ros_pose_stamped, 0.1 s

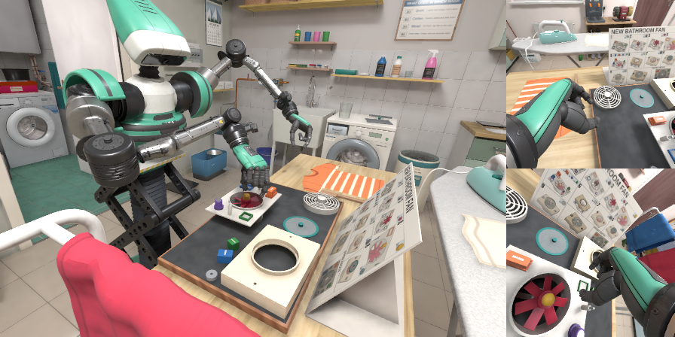R 506 -44 157, 1 -10 -99, 98 -18 3, 30, tips 15 15 124, 15 78 125, 6 43 74, -10 40 66, -22 39 60. L 517 317 215, 10 -57 -81, -98 -18 0, 18, tips 15 -24 125, 15 -70 126, 7 -43 74, -10 -40 66, -21 -39 60. Base. Camera 813 -636 498, -43 82 -38, 87 48 5
right_pose: {position: {x: 0.5062, y: -0.0436, z: 0.1568}, orientation: {x: 0.767, y: 0.640, z: -0.029, w: 0.043}}
right_gripper: {position: 0.0302}
right_thumb: {thumb_x: 0.0148, thumb_y: 0.0154, thumb_z: 0.1241}
right_index: {index_x: 0.0153, index_y: 0.0782, index_z: 0.1255}
right_middle: {middle_x: 0.0058, middle_y: 0.0431, middle_z: 0.0743}
right_ring: {ring_x: -0.0104, ring_y: 0.0404, ring_z: 0.0660}
right_little: {little_x: -0.0216, little_y: 0.0392, little_z: 0.0597}
left_pose: {position: {x: 0.5165, y: 0.3169, z: 0.2153}, orientation: {x: 0.732, y: -0.609, z: 0.234, w: 0.195}}
left_gripper: {position: 0.0178}
left_thumb: {thumb_x: 0.0150, thumb_y: -0.0238, thumb_z: 0.1247}
left_index: {index_x: 0.0154, index_y: -0.0700, index_z: 0.1257}
left_middle: {middle_x: 0.0067, middle_y: -0.0433, middle_z: 0.0743}
left_ring: {ring_x: -0.0098, ring_y: -0.0399, ring_z: 0.0659}
left_little: {little_x: -0.0212, little_y: -0.0388, little_z: 0.0598}
base: {forward: 0.0000, left: 0.0000, turn_left: 0.000}

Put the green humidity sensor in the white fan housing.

right_pose: {position: {x: 0.5058, y: -0.0959, z: 0.1557}, orientation: {x: 0.789, y: 0.614, z: 0.005, w: 0.015}}
right_gripper: {position: 0.0304}
right_thumb: {thumb_x: 0.0157, thumb_y: 0.0161, thumb_z: 0.1241}
right_middle: {middle_x: 0.0057, middle_y: 0.0431, middle_z: 0.0744}
right_ring: {ring_x: -0.0104, ring_y: 0.0404, ring_z: 0.0661}
right_little: {little_x: -0.0212, little_y: 0.0392, little_z: 0.0592}
left_pose: {position: {x: 0.5165, y: 0.3168, z: 0.2152}, orientation: {x: 0.732, y: -0.609, z: 0.234, w: 0.195}}
left_gripper: {position: 0.0177}
left_thumb: {thumb_x: 0.0156, thumb_y: -0.0236, thumb_z: 0.1247}
left_index: {index_x: 0.0154, index_y: -0.0701, index_z: 0.1257}
left_middle: {middle_x: 0.0067, middle_y: -0.0433, middle_z: 0.0744}
left_ring: {ring_x: -0.0098, ring_y: -0.0404, ring_z: 0.0654}
left_little: {little_x: -0.0209, little_y: -0.0387, little_z: 0.0598}
